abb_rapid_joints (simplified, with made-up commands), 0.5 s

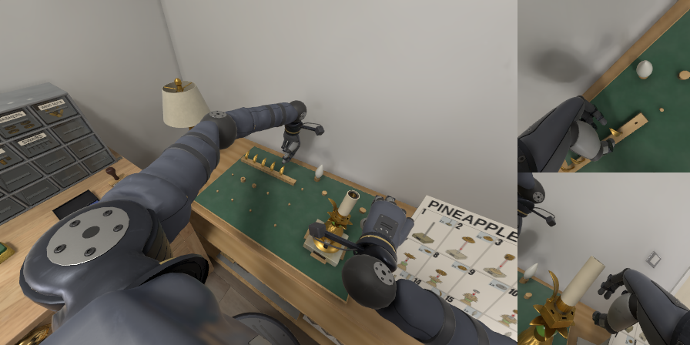R joints 54 22 -82 130 -21 -105 77, 490 -18 210, 64 -1 -76, 76 -1 64, 30, tips 15 24 125, 24 69 125, 6 69 125, -10 40 67, -21 39 60. L joints 83 32 -93 45 84 -77 16, 649 332 91, -52 6 -85, -85 -7 52, 16, tips 15 -25 125, 15 -68 125, 7 -43 74, -10 -40 66, -22 -39 60. Torso joints 660. Base. Camera 113 51 613, 55 44 -71, 63 -78 0
T_ROB_R: MoveAbsJ [54.4,21.6,-82.2,129.6,-20.6,-105.2,77.3], v10, fine, tool0;
T_ROB_R: g_MoveTo 29.9;
T_ROB_R: Set_thumb [15.0,24.2,124.6];
T_ROB_R: Set_index [23.7,69.1,125.1];
T_ROB_R: Set_middle [6.1,69.2,125.1];
T_ROB_R: Set_ring [-9.8,40.2,66.6];
T_ROB_R: Set_little [-21.3,39.0,60.0];
T_ROB_L: MoveAbsJ [82.6,31.7,-92.7,45.4,83.7,-76.8,16.3], v10, fine, tool0;
T_ROB_L: g_MoveTo 16.0;
T_ROB_L: Set_thumb [15.3,-24.8,124.5];
T_ROB_L: Set_index [15.2,-68.4,125.4];
T_ROB_L: Set_middle [6.7,-43.3,73.9];
T_ROB_L: Set_ring [-9.6,-40.0,65.8];
T_ROB_L: Set_little [-21.7,-39.3,59.6];
Set_torso [659.7];
Set_base [0.0,0.0,0.0];

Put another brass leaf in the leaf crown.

T_ROB_R: Set_thumb [15.2,24.1,124.2];
T_ROB_R: Set_index [23.7,68.6,125.1];
T_ROB_R: Set_middle [6.0,69.0,125.0];
T_ROB_R: Set_ring [-9.9,40.4,66.2];
T_ROB_R: Set_little [-21.4,39.0,59.5];
T_ROB_L: MoveAbsJ [81.8,31.7,-92.7,45.6,83.4,-76.4,16.8], v10, fine, tool0;
T_ROB_L: g_MoveTo 14.0;
T_ROB_L: Set_thumb [15.3,-26.8,124.5];
T_ROB_L: Set_index [15.3,-66.4,125.4];
T_ROB_L: Set_middle [6.6,-43.3,73.8];
T_ROB_L: Set_ring [-9.6,-40.0,65.4];
T_ROB_L: Set_little [-21.6,-39.3,59.7];
